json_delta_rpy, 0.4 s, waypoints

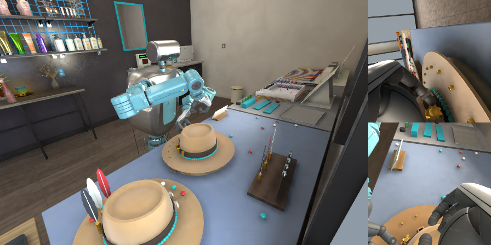R 453 -256 993, -46 14 -88, 67 70 -24, 8, tips 18 31 106, 18 63 108, 6 43 74. L 393 -247 863, 63 -46 -62, 57 82 -3, 13, tips 13 -28 124, 15 -67 126, 7 -45 63. Base. Camera 716 -978 1320, -38 81 -44, 92 40 -6

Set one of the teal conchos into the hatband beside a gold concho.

{"right": {"position": {"x": -0.7, "y": 0.2, "z": 0.0}, "rotation": {"roll": 0.0, "pitch": -0.1, "yaw": -0.9}, "thumb": {"thumb_x": 0.1, "thumb_y": -0.3, "thumb_z": 0.4}, "index": {"index_x": 0.0, "index_y": -0.1, "index_z": -0.1}, "middle": {"middle_x": 0.0, "middle_y": 0.1, "middle_z": 0.2}}, "left": {"position": {"x": 0.0, "y": 0.7, "z": -0.7}, "rotation": {"roll": 0.0, "pitch": -0.1, "yaw": 0.0}, "grip": 0.19, "thumb": {"thumb_x": 1.0, "thumb_y": 4.3, "thumb_z": 1.0}, "index": {"index_x": 0.0, "index_y": -1.9, "index_z": 0.0}, "middle": {"middle_x": 0.0, "middle_y": 0.5, "middle_z": 5.6}}, "base": {"forward": 0.4, "left": 0.2, "turn_left": 0.0}}
